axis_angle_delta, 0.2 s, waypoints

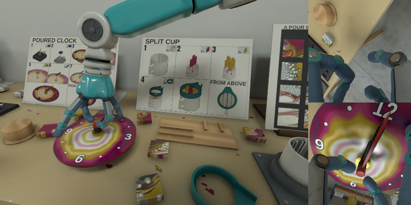R 493 -98 936, -8 23 -97, -94 -35 0, 20, tips 0 -17 111, 84 0 117, 0 17 111, -84 0 117. L 481 203 1005, 50 -9 -86, -74 -57 -36, 32, tips 0 26 122, 19 0 91, 0 -20 123, -19 0 91. Base. Head -34 27. Camera 153 -51 1156, 74 -49 -45, -55 -83 0

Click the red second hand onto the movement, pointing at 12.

right gripper: 2.1; thumb: 0.0 -0.1 0.0; index: 1.1 0.0 -0.7; middle: 0.0 0.0 0.0; ring: -0.9 0.0 -0.7
left position: 0.0 0.0 0.0; gripper: 3.2; thumb: 0.0 -0.1 -0.1; index: 0.0 0.0 0.0; middle: 0.0 0.0 0.0; ring: 0.0 0.0 0.0
base: 0.0 0.0 0.0
head: 0.1 0.0
